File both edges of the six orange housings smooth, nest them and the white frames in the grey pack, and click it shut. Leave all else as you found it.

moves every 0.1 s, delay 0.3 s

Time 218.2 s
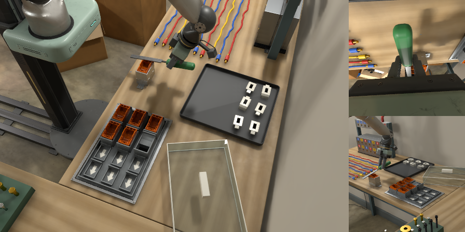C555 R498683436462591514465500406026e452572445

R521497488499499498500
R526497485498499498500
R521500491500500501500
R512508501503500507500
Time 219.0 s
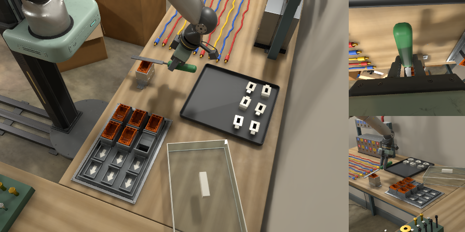C555 R501684434458590515465500406026e457578443

hold
hold
R506509500501500504500
R510517501503500508500
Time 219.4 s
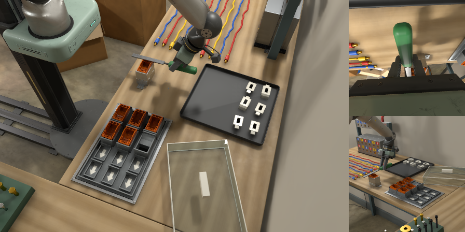C555 R501685434457589516465500406025e457578443

R498513505
R481502508500500500500
R473497510499500497500
R477498508499500498500
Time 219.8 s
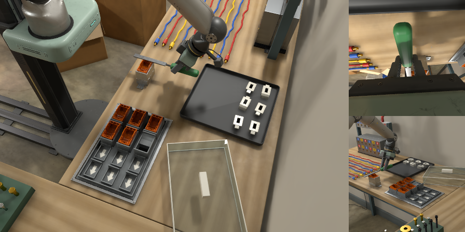C555 R503689435451585518465500406026e462585443

R497500500499500498500
R516502493
R525504489500500498500
R522503489
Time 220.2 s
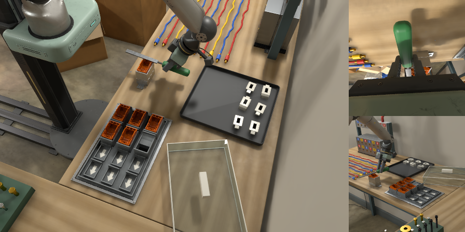C555 R494689438452586517465500406026e457578444

R504500496499500497500
R484498504
R473496508498499497500
R476496506
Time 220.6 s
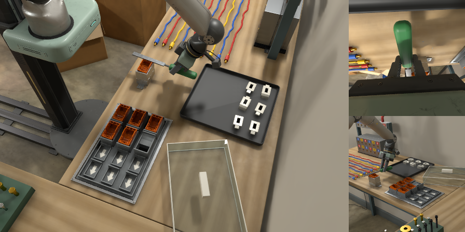C555 R502690435453587518465500406026e461583443

R495499498499500498500
R515501491
R525503487499499498500
R523504488499499497500
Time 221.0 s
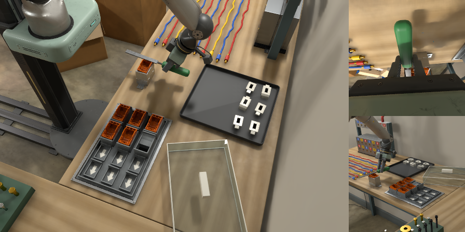C555 R494688437456589516465499406025e455575444

R504502494499499497500e498500495
R483500502499499497500
R473498505499500497500
R475498502499500497500
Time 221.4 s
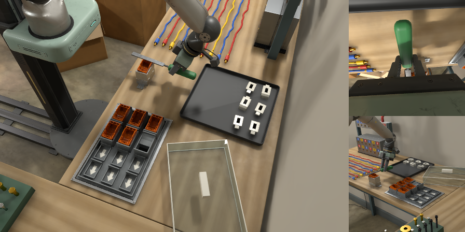C555 R502688433458589515465500406026e458580443

R493500492
R513503484499500498500
R522504479
R519504478499500497500
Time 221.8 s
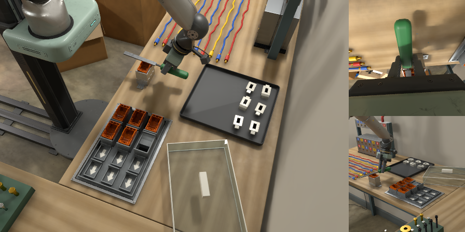C555 R493688434461591514465500406025e452572443

R500503485499500496500
R480503494498500496500
R472500503
R477498507499500498500
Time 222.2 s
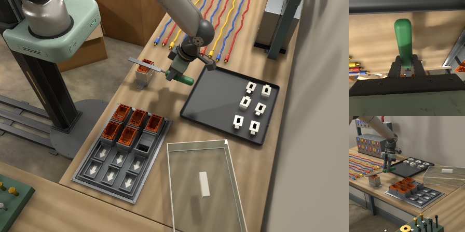C555 R499689426463592514465500406025e455577439

R497500501499500498500
R517503494499500498500
R527504492
R524504493499500498500
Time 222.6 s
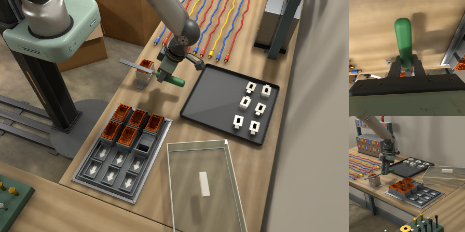C555 R490689425467594512465500406025e449570440

R505501500499500497500
R485499508499500497500
R476498512499500497500
R479498511499500497500
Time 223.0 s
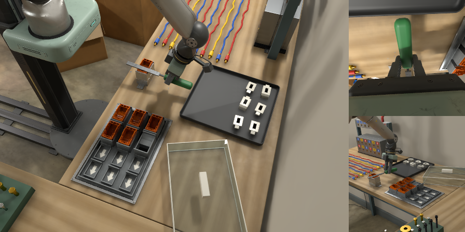C555 R498690423468594511465499406025e453575439

R497500503
R517501496499500498500
R527502492499500498500
R524502493
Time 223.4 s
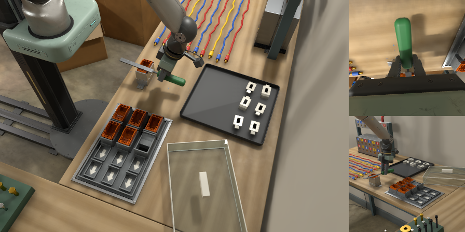C555 R490689427472596510465500406025e447568441

R505500501499501498500
R485497509499501497500
R476496514499501497500
R479498513499500497500
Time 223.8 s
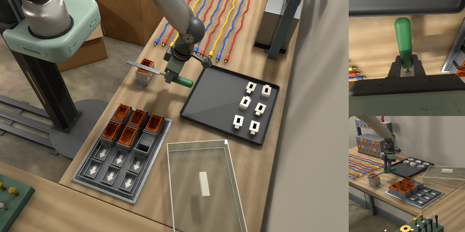C555 R499690424473596509466499406025e451573441

R498501506
R515503499500501498500
R515503497
hold
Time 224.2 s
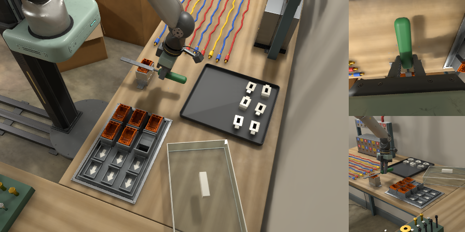C555 R492688428476597508466499406025e446566443

hold
R500501500499500499500
R500499500
R500491500
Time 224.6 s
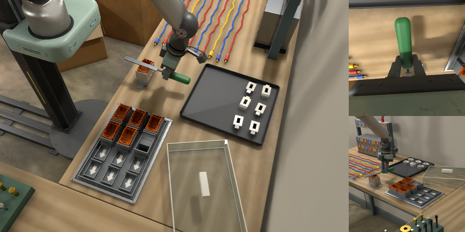C555 R496689428478597508465500406025e448568443

R501483501500498499500
R503483506501487499500
R506488511502475499500
R508497515502466498500
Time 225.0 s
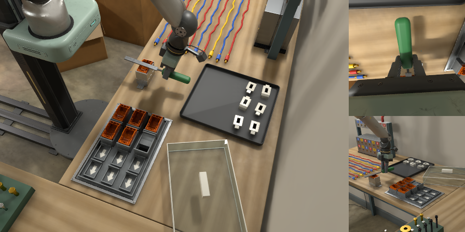C555 R496687428479597507465499406025e447567444

R508504517502460496500
R507509518502457496500e500500500
R505511518501456497500e500501499
R503513517501456497500
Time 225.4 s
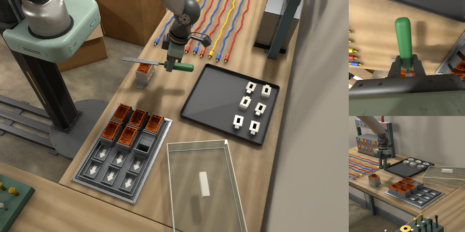C555 R499683433480598501507503400025e445564446

R501515516501457497500
R499517513501458497500
R498518511500460497500
R497519509500467498500
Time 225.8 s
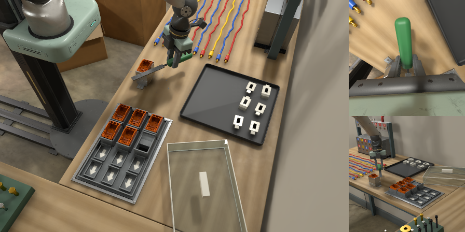C555 R500687440486599493562503422025e445565446

R497519507500475499500
R499518504500486499500
R499516501
R500510500
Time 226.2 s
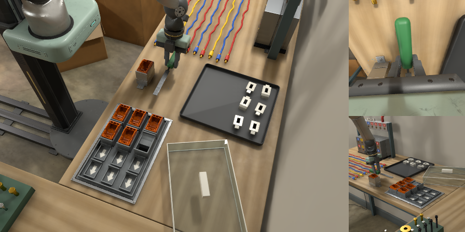C555 R499695445496599488595500470025e447566445

R500503500500500500500
R500500500
hold
R500500500500500500513
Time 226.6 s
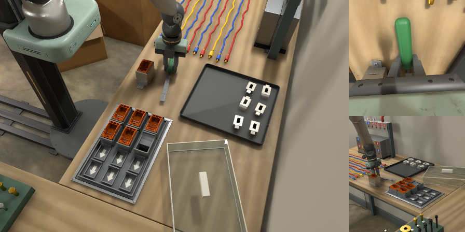C555 R499702446498599487598500483025e450569445

hold
hold
hold
R500499500
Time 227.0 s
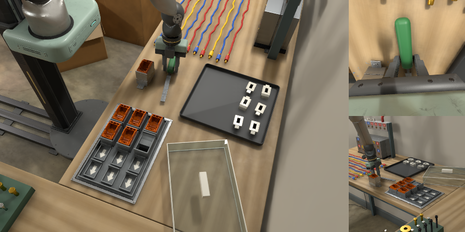C555 R499702446498599487599500483038e450569445

R500491500
R500482500
R497471499500501500500
R491464496501502500500
R479463492503504499500
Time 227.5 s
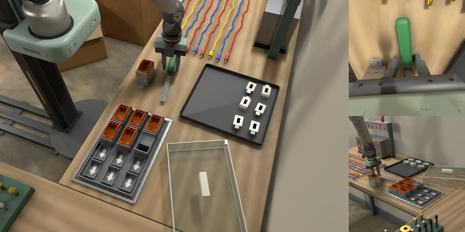C555 R499699446498599487599500483038e449568445

R467467488505507498508
R461480486506509498500
R461493486507509499500
R469502489506507499500
